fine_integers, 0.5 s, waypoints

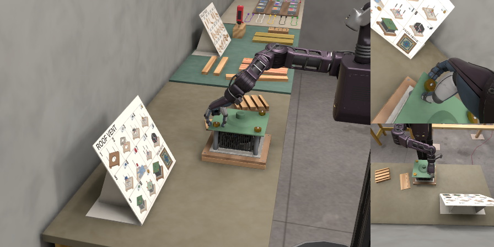R 557 143 150, 0 1 -100, 100 -2 0, 39, tips 12 13 105, 20 65 105, 6 64 106, -8 34 52, -18 33 47. Base. Camera 264 1826 951, 22 -88 -43, -97 -25 2
55707,14282,14992,-22378,-21965,-57,3863,1219,1348,10474,2034,6493,10520,600,6448,10551,-832,3386,5193,-1804,3327,4726,0,0,0

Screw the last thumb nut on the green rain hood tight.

56171,14256,17976,-22387,-21975,-37,3729,1263,1456,10419,2012,6461,10522,599,6413,10552,-834,3355,5534,-1782,3316,4952,1,7,0
